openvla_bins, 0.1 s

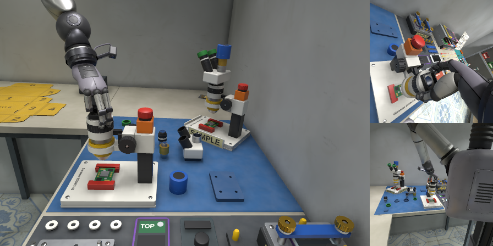R -190 -14 539, -6 91 42, 55 38 -74, 59, tips 12 3 105, 20 75 105, 5 75 105, -9 36 47. Base. Camera 413, 7 -91 -42

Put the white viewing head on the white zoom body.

128 127 128 128 128 128 205 128 126 128 128 131 128 128 131 128 129 127 129 128 128 128
